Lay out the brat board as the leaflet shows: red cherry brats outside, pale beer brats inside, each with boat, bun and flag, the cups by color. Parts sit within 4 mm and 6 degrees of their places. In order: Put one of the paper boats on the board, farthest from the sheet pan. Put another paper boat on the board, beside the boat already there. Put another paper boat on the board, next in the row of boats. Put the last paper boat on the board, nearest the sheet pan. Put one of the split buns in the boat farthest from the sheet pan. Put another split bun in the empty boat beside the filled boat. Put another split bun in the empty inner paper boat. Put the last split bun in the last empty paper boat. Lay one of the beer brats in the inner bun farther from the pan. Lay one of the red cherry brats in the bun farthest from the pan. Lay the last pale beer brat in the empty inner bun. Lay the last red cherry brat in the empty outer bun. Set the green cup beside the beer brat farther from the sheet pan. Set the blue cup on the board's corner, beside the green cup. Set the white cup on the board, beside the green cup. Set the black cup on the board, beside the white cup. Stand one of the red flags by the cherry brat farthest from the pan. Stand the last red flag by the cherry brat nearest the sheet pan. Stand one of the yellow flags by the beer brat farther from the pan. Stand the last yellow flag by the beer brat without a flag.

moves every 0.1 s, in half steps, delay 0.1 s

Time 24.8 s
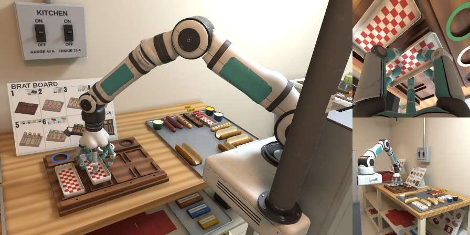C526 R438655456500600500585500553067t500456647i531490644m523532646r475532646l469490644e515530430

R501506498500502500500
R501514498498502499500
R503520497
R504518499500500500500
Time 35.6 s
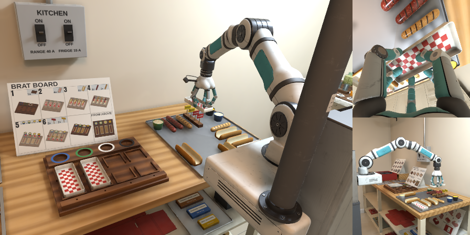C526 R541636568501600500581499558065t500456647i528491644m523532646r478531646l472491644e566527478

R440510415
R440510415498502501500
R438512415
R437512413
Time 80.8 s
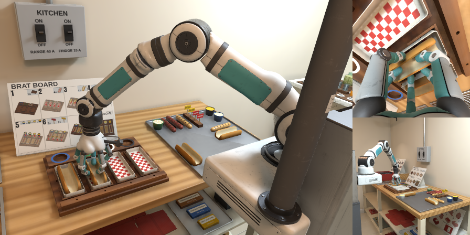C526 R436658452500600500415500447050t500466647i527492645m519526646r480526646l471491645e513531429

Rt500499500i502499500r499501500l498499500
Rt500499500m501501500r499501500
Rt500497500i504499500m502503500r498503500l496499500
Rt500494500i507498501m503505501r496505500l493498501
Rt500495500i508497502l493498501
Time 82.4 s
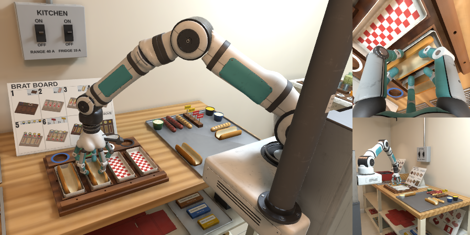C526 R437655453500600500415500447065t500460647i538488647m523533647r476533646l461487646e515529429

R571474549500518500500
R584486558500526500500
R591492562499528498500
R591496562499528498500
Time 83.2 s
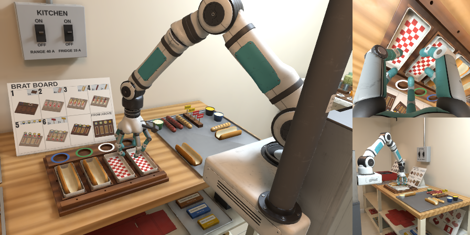C526 R470649477500600500402500480070t500457647i541487647m525534647r475534646l459486646e532514440

R590498563499528498500
R591498562502528499500
R591496562502528499500
R591496562499528498500
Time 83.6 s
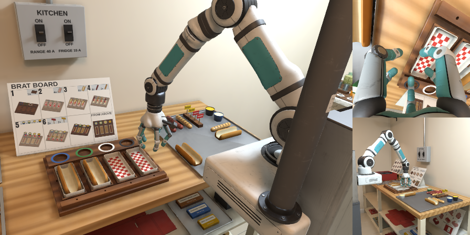C526 R490649491500600500400500502070t500457647i541487647m525534647r475534646l459486646e542510446

R592498564499528498500
R591498562502528499500
R591496562502528499500
R591498562500528500500
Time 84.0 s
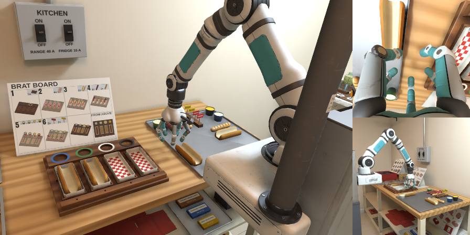C526 R513649506500600500403500526070t500457647i541487647m525534647r475534646l459486646e554508454

R590498563500528500500
R590498563501528498500
R592498564501528498500
R592498564500528500500
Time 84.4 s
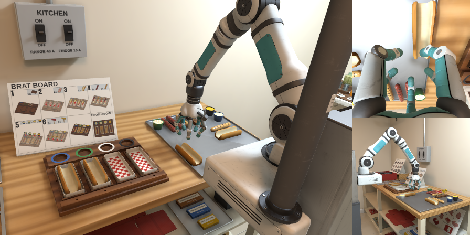C526 R532649520500600500411500546070t500457647i541487647m525534647r475534646l459486646e563509461

R591498562500528500500
R591498562501528498500
R590498563501528498500
R590496563502530499500
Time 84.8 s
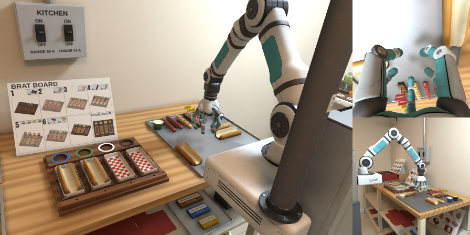C526 R550649533500600499421500562070t500457647i541487647m525534647r475534646l459486646e570512466

R591498560502530499500
R589498561500528500500
R584504558500526500500
R576508552501524498500
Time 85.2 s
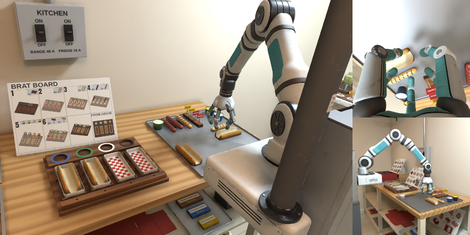C526 R572648549499600499439500579070t500457647i541487647m525534647r475534646l459486646e581518475

R553514535501516498500
R528516519502508499500
R512510507
hold
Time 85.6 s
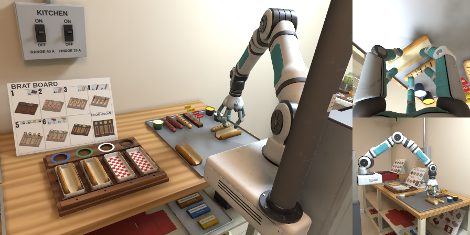C526 R582652556500600499447500585070t500457647i541487647m525534647r475534646l459486646e585523478

hold
hold
hold
hold
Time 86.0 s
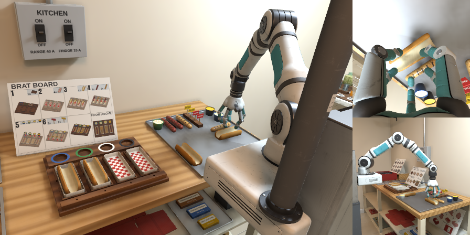C526 R582652556500600500448500585070t500457647i541487647m525534647r475534646l459486646e585523478

R497498497
hold
hold
hold
R501512496
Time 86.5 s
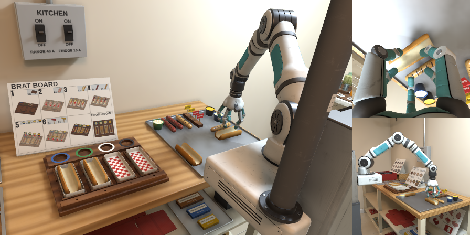C526 R582652556500600500447500585070t500457647i541487647m525534647r475534646l459486646e585523478

R501526496
R499534498
R499536498
R499532498
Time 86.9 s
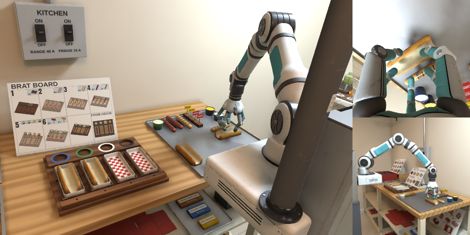C526 R582657555500600500448500585070t500457647i541487647m525534647r475534646l459486646e585526480

R501522498
R501512498
hold
hold
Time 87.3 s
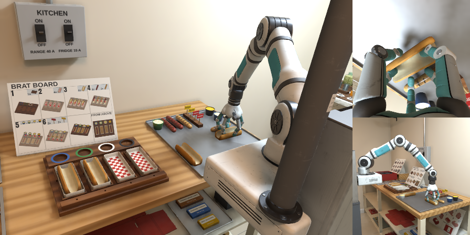C526 R582663555500600500447500585070t500457647i541487647m525534647r475534646l459486646e584529482

Rt500502500i498501500m498498500r501499500l501500500
Rt500506500i495502500m496495500r503497500l505502500
Rt500509500i492503500m494493500r505494500l508503500
Rt500506500i490503500m497495500r506492500l510503500
Rt500506500i495501500m497495500r503496500l504501500
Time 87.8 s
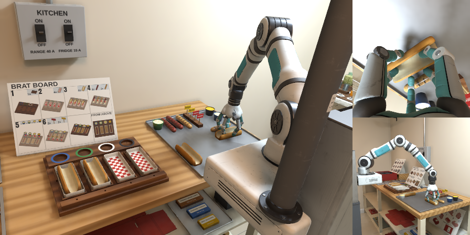C526 R582663555500600500447500585058t500463647i535489647m521530647r478531646l464488646e584529482

Rt500500499i496501500m500499499r501499500l505501500
Rt500504499i497501499m497496498r502497499l502501499
Rt500505498i496501498m496495497r503496498l504501498
hold
